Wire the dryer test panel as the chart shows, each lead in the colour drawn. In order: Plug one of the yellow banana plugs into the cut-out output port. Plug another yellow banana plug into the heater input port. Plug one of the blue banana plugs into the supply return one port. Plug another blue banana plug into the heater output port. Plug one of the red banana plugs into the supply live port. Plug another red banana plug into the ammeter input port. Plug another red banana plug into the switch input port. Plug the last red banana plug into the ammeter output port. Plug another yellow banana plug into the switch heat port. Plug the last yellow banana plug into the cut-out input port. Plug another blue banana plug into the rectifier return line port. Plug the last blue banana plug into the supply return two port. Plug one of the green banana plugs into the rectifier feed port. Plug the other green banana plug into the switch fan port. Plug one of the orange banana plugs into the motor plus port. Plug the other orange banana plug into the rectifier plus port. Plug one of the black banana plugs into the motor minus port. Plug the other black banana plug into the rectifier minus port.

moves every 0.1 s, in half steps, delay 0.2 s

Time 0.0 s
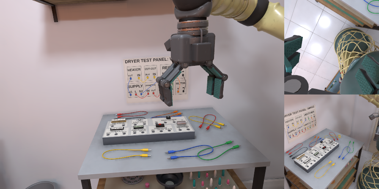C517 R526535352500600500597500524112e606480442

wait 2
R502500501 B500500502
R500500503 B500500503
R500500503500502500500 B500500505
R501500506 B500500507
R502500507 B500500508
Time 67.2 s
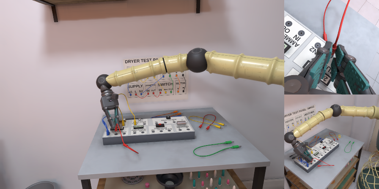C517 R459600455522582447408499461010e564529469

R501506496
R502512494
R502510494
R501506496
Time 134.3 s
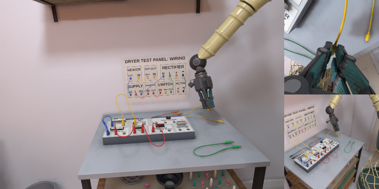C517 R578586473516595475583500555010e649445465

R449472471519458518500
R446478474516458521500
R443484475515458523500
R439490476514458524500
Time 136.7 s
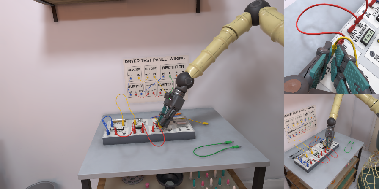C517 R519600454448582475456500590010e641479492

hold
hold
hold
hold
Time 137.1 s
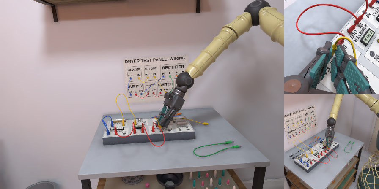C517 R519600454448582475456500590010e641479492

hold
R498506499
R500510497
R500510497
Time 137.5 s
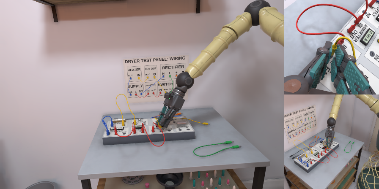C517 R519600454448582475456500590010e640479492

R497506497
R497504497
R498504499
R501504498
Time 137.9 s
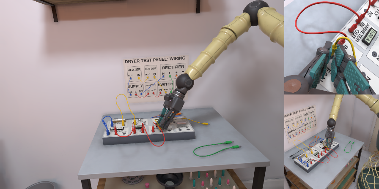C517 R518602454448582475456500590010e639479492

R503504500
R503506500
hold
hold
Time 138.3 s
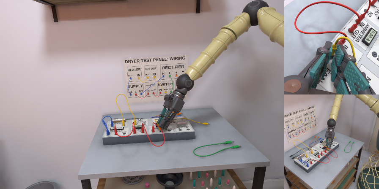C517 R518602454448581475456500590010e639479492

R504502501507500485500
R507498501513500474500
R507496501515500469500
R507496501514500470500
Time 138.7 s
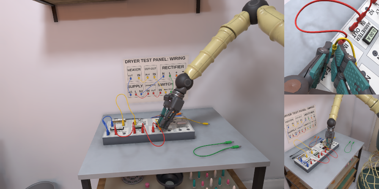C517 R519602454455587478456500590010e634474488

R506496502514500470500
R505496504514500470500e451472462
R504496501514500470500
R504496501516498471500
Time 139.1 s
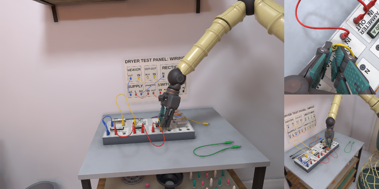C517 R520600454475596488456500590010e624466479

R503496500516498471500
R498496499514500470500
R497496497514500470500
R497498497514500473500
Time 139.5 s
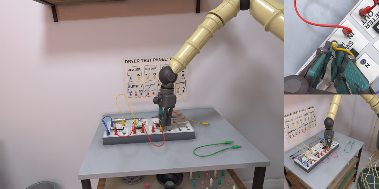C517 R521599454496600498456500590010e611461470

R498504499510500485500
R500510500
R503514503
R502518501
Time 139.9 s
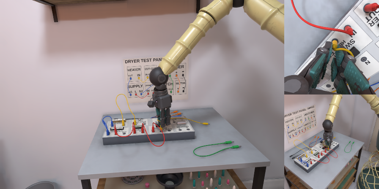C517 R520600454508600505456500590010e603460464

R500522500500500497500
R500522500
R500518500
hold
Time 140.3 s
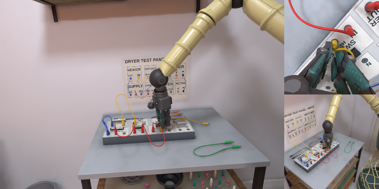C517 R520601454509600504456500590010e601461464

hold
R501510498
R503504500500500500515
hold
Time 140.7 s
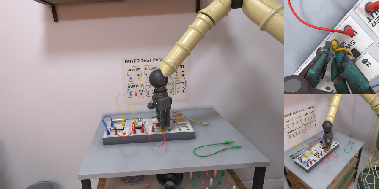C517 R520601454509600504456500590010e601461464

hold
hold
R498496499
R500480500e510496503
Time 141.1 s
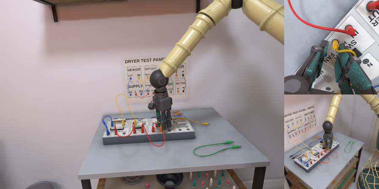C517 R521602454509600504456500590025e601461464

R502458501501500498505e522486502
R509430505501502498500
R521412512501504496503
R549418525503506490500
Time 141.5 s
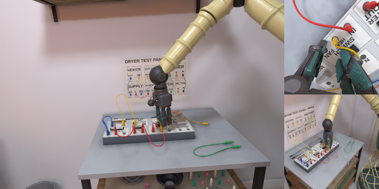C517 R521593455509599505457500590030e606457464

R576440536506508487500e566462495
R594466546506508487500e567472500
R602486549504508485500e563478502
R605498552505510484500e556484504
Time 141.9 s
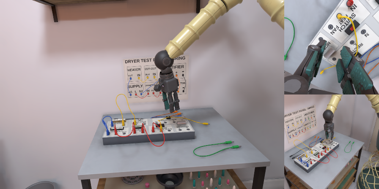C517 R536580462517598507461500592033e621449462

R605502555507510482500e552488506
R606508553505508484500e549490506
R606516550505508484500e542494506
R599536547505510484500e521504509
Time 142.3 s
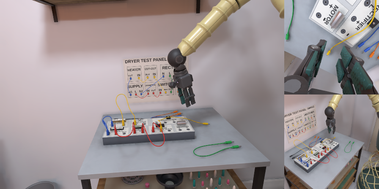C517 R558580473528596509467500595033e633446464

R584560540505508484500e496514515
R567580529504506485500e472526521
R550588518504506488500e457532524
R531572510503504493500
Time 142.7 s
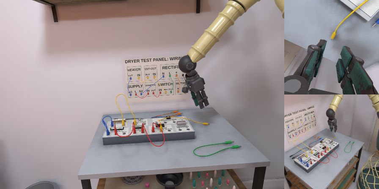C517 R577592482538592510473501596033e635449467

R516546505
R507520501501500498500
hold
hold
